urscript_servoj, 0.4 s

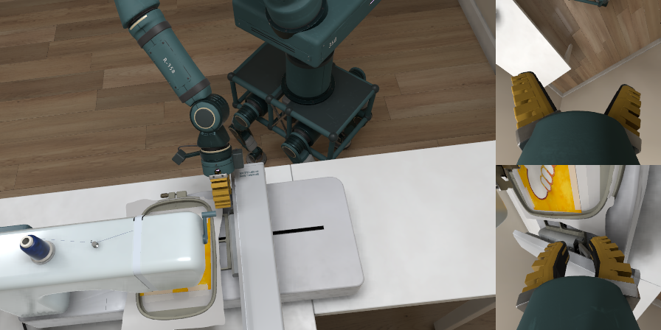R joints -50 -49 -107 123 -132 28 -14, 250 -647 138, 44 -44 -79, -56 56 -62, 32. L joints -33 23 2 96 -18 73 42, 465 -16 436, 0 0 -100, 0 100 0, 87. Torso joints 107. Camera 619 -891 1007, -38 34 -86, 76 64 -8
servoj([-0.8753, -0.8549, -1.8694, 2.1411, -2.3117, 0.4945, -0.2477]) # right
rq_move(161) # right
servoj([-0.5684, 0.4094, 0.0402, 1.6782, -0.3160, 1.2744, 0.7340]) # left
rq_move(1) # left
set_torso([0.107])

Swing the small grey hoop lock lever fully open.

servoj([-0.9099, -0.7973, -1.8789, 2.0981, -2.2239, 0.4552, -0.2791]) # right
rq_move(166) # right
